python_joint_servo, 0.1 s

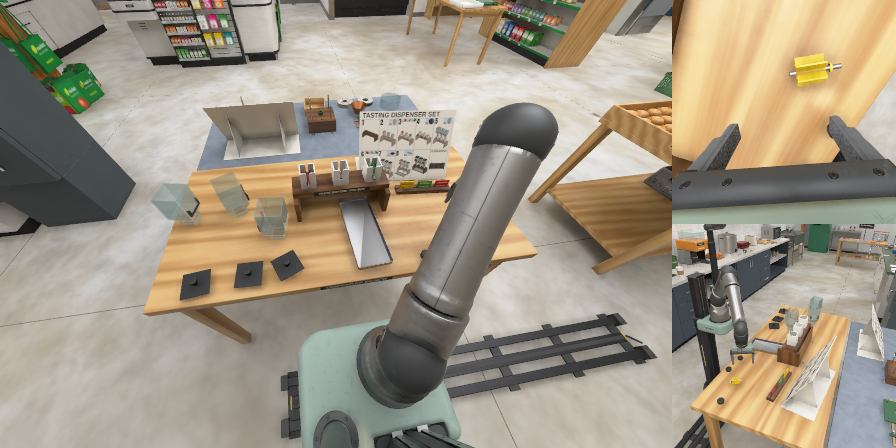R joints 36 41 -11 89 9 51 12, 461 -395 125, 0 1 -100, -89 -46 0, 102. Torso joints 588. Base. Camera 6 138 741, 59 -10 -80, -16 -99 0
arm.servo_j([0.628, 0.723, -0.185, 1.551, 0.161, 0.889, 0.217])
arm.gripper.move(0.102)
torso.move(0.588)
base.move(0.000, 0.000, 0.000)

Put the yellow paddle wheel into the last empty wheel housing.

arm.servo_j([0.709, 0.798, -0.174, 1.483, 0.156, 0.875, 0.112])
